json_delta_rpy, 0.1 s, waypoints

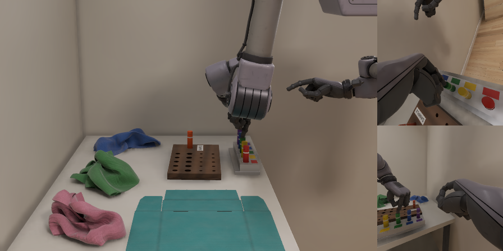R 533 39 175, -15 77 -63, 64 56 53, 0, tips 32 78 94, 26 110 122, 5 40 64, -11 38 59, -27 36 54. L 434 248 96, 0 0 -100, -76 65 0, 0, tips 21 -44 81, 20 -45 123, 5 -44 75, -11 -40 66, -27 -37 59. Base. Camera -1130 428 533, 97 -1 -25, -1 -100 0

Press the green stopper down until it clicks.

{"right": {"position": {"x": -0.8, "y": -0.1, "z": 0.0}, "rotation": {"roll": -0.4, "pitch": 0.3, "yaw": -0.2}, "thumb": {"thumb_x": 0.4, "thumb_y": 0.7, "thumb_z": 0.3}, "index": {"index_x": 0.1, "index_y": -1.1, "index_z": 0.1}, "middle": {"middle_x": 0.0, "middle_y": 0.0, "middle_z": -0.1}, "ring": {"ring_x": 0.2, "ring_y": -0.6, "ring_z": 1.1}, "little": {"little_x": 0.3, "little_y": 0.1, "little_z": -0.1}}, "left": {"position": {"x": 0.7, "y": 0.7, "z": 8.0}, "rotation": {"roll": 0.3, "pitch": -0.3, "yaw": 0.4}, "thumb": {"thumb_x": 0.0, "thumb_y": -0.2, "thumb_z": 0.1}, "index": {"index_x": 1.0, "index_y": -12.0, "index_z": 4.0}, "middle": {"middle_x": 0.0, "middle_y": 0.5, "middle_z": 1.5}, "ring": {"ring_x": 0.1, "ring_y": 0.0, "ring_z": -0.1}, "little": {"little_x": 0.1, "little_y": 0.0, "little_z": -0.1}}, "base": {"forward": 0.0, "left": 0.1, "turn_left": 0.0}}
